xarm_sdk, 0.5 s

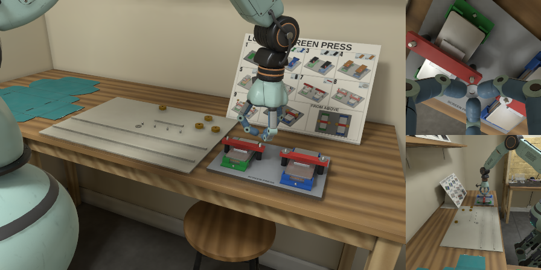R 445 -328 77, 0 2 -100, 8 -100 -2, 14, tips 0 -17 131, 12 7 132, -12 7 132. Base. Camera -289 -496 424, 83 37 -42, 42 -91 3
arm.set_servo_cartesian([445.3, -328.0, 76.9, -179.0, -0.3, 4.6])
arm.set_gripper_position(83)
arm.move_thumb(0.0, -17.0, 131.1)
arm.move_index(12.3, 6.9, 132.2)
arm.move_middle(-11.8, 6.9, 132.5)
base.move(0.0, 0.0, 0.0)

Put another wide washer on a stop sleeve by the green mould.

arm.set_servo_cartesian([445.4, -326.0, 56.9, -179.4, 0.0, 4.7])
arm.set_gripper_position(0)
arm.move_thumb(0.0, -13.9, 129.1)
arm.move_index(8.5, 4.6, 129.2)
arm.move_middle(-8.4, 5.1, 130.3)
base.move(0.1, 0.0, 0.0)
